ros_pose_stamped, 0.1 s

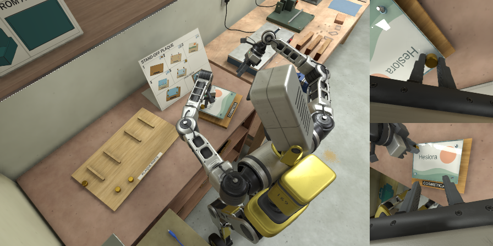R 501 -229 209, 10 58 -81, 68 -64 -37, 43. L 526 -25 59, 0 0 -100, 44 90 0, 23. Base. Camera -90 514 1030, 48 -33 -81, -57 -82 0
right_pose: {position: {x: 0.5011, y: -0.2291, z: 0.2085}, orientation: {x: -0.892, y: -0.332, z: -0.157, w: 0.265}}
right_gripper: {position: 0.0430}
left_pose: {position: {x: 0.5260, y: -0.0252, z: 0.0595}, orientation: {x: 0.225, y: 0.974, z: 0.001, w: 0.002}}
left_gripper: {position: 0.0235}
base: {forward: 0.0000, left: 0.0000, turn_left: 0.000}

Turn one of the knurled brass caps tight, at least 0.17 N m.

right_pose: {position: {x: 0.5011, y: -0.2288, z: 0.2085}, orientation: {x: -0.892, y: -0.332, z: -0.156, w: 0.264}}
left_pose: {position: {x: 0.5252, y: -0.0244, z: 0.0595}, orientation: {x: 0.454, y: 0.891, z: 0.000, w: 0.002}}
left_gripper: {position: 0.0214}
